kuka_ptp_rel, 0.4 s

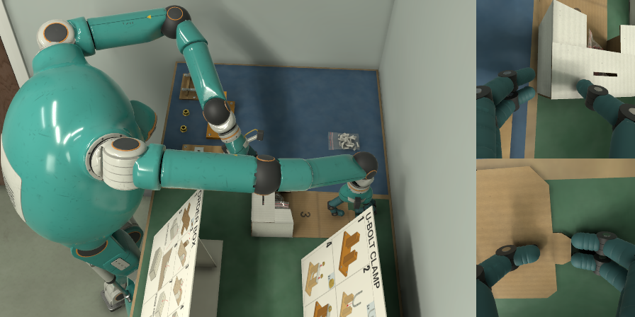R joints 85 53 -100 38 -63 70 -151, 590 -430 1, -2 3 -100, 86 -51 -3, 30, tips 0 -24 129, 12 23 131, -12 23 131. L joints 103 14 -91 93 -118 46 -3, 396 -233 78, 25 -51 -82, -50 -80 34, 46, tips 0 32 146, 12 -30 147, -12 -31 147. Torso joints 472. Base. Camera -184 -1197 1557, 30 55 -78, 88 -48 0

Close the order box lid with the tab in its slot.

R: PTP_REL {A1 0.01, A2 0.03, A3 -0.04, A4 0.32, A5 0.17, A6 1.01, A7 0.22}
R: GRIP(30.4)
L: PTP_REL {A1 0.02, A2 0.04, A3 0.01, A4 0.05, A5 -0.02, A6 0.01, A7 0.02}
L: GRIP(30.7)
